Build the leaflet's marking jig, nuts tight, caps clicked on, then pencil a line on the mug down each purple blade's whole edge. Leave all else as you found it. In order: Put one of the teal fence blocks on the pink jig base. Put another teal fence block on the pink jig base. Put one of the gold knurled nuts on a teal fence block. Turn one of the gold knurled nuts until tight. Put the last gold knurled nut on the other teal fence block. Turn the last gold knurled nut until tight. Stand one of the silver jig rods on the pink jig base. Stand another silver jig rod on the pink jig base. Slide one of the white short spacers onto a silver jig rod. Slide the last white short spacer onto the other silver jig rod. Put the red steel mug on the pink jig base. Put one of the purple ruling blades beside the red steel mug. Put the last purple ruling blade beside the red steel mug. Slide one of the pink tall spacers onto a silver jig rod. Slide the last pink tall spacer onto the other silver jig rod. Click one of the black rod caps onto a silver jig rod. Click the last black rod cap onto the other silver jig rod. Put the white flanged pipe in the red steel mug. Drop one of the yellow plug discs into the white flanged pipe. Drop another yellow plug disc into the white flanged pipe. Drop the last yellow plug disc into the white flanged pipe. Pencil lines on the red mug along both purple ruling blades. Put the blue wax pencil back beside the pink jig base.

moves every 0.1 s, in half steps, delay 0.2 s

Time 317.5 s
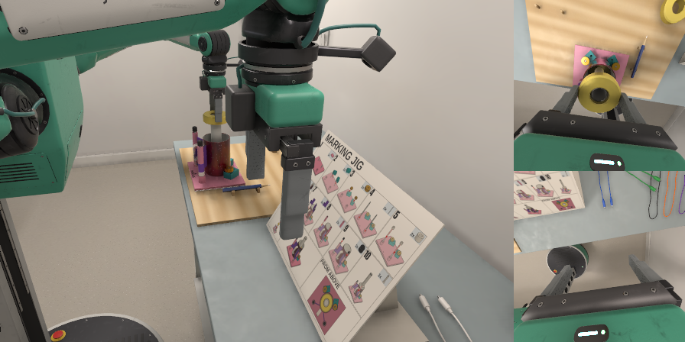C526 R504552334499600500527500404110e422510293 L469597527499600500526500404078e404532593

L498546499
L498534499
L497524501
L497512501
hold
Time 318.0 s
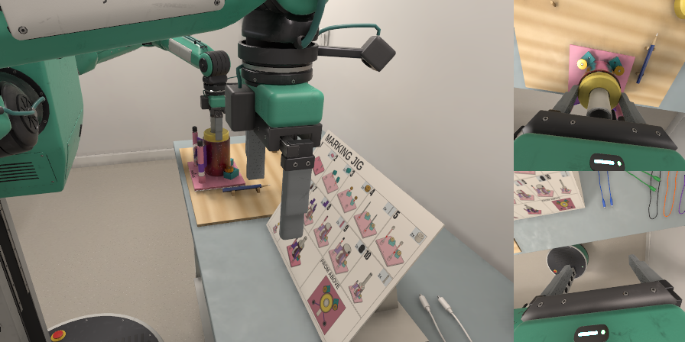C526 R504552334499600500527500404110e422510292 L469610527499600500526500403078e405537593

hold
L497498501500500500513
hold
hold
hold
L497496501
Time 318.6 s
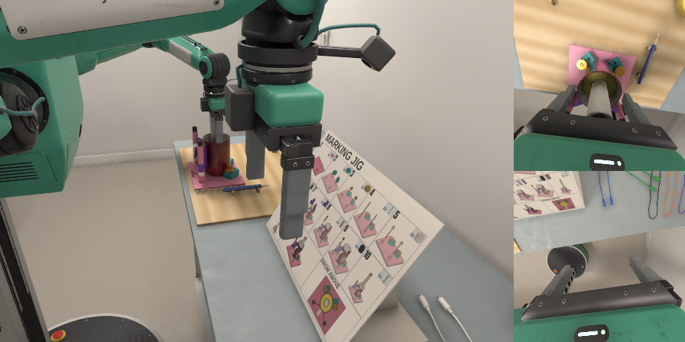C526 R504552334499600500527500404110e422510292 L469610527499600500526500403091e405537593

L497482501
L498470499501500498506
L504478500
L513496501
L530506501
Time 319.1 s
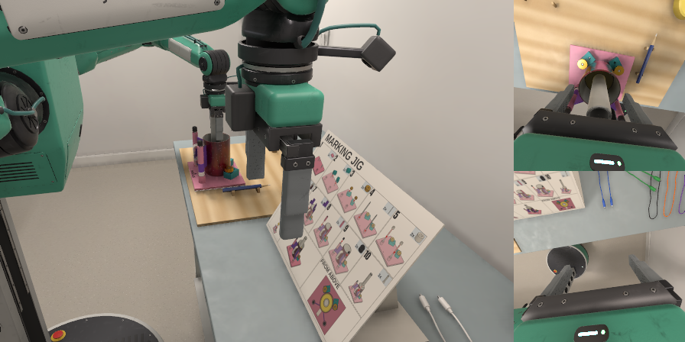C526 R504552334499600500527500404110e422510292 L469606527500600500526500403097e405536593

L552508498e543498478
L581510490e565500465
L601514482e580508453
L605528476e585514445
L600540472e585522438
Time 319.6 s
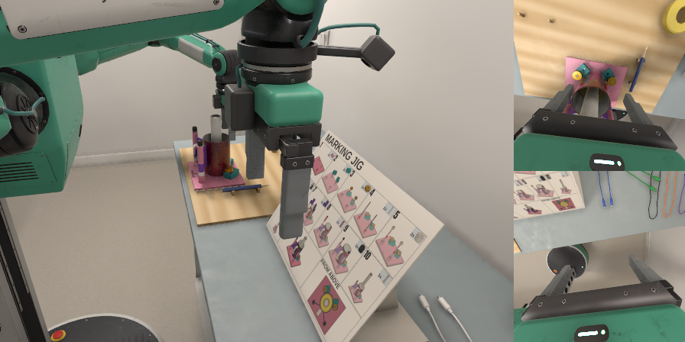C526 R504551334499600500527500404110e422510293 L485608526499600500526500403097e419536585

L587540469e576526439
L571534469e561524446
L552526475
L540520479
L530516482
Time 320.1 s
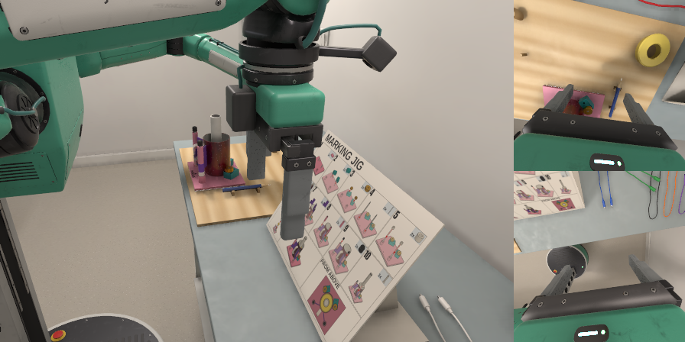C526 R504552334499600500527500404110e422510292 L509618518499600500526501403097e437542571

L529516479
L544524469
L560532454
L565534446
L562534444e550526414
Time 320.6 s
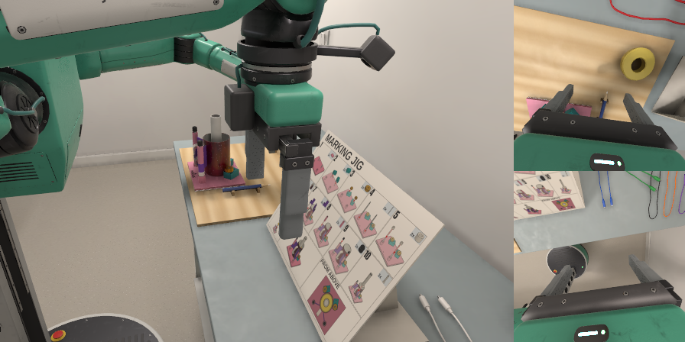C526 R504551334499600500527500404110e422510292 L521624511500600500526500403097e447548558

L548530452
L536522462
L524512475
L514506486
L506502496
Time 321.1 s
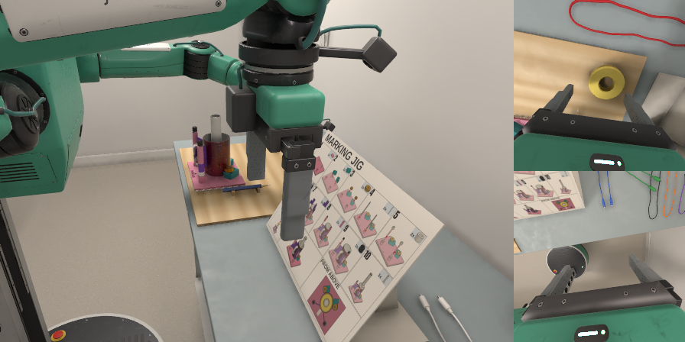C526 R504552334499600500527500404110e422510292 L535632498499600501526501403097e457554541

hold
hold
hold
L497512501
L497526501
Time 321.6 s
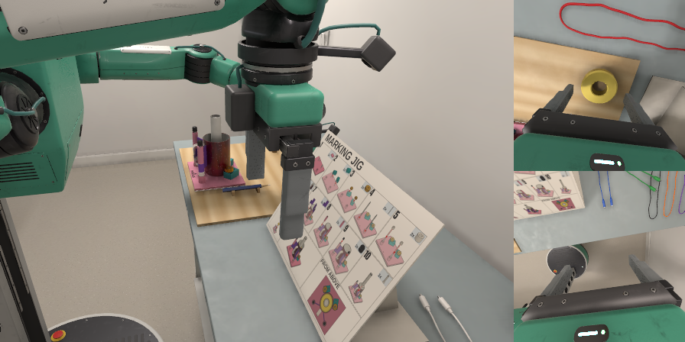C526 R504552334499600500527500404110e422510292 L537633496500600501526501403097e457555539

L496532500
L497528503
L497518503
L497510501
hold
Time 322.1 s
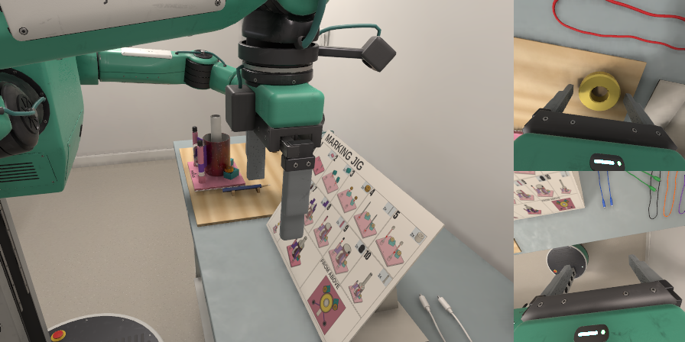C526 R504552334499600500527500404110e422510292 L537640496500600501526501403097e457559538

hold
L497498501500500500473
hold
hold
hold
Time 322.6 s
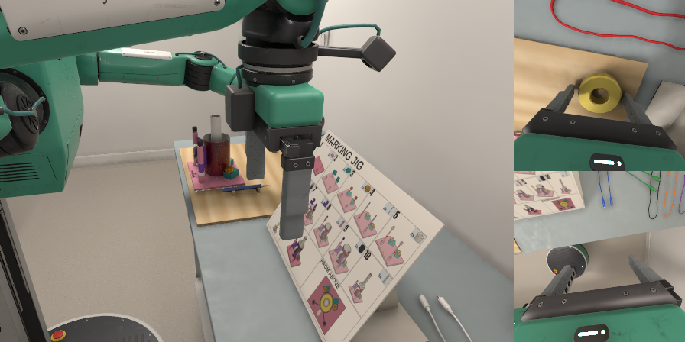C526 R504552334499600500527500404110e422510292 L537641496500600501526501403078e457560538

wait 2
L496476500
L493452502
L481440510e493458523
L463438518e487454540
L441430527
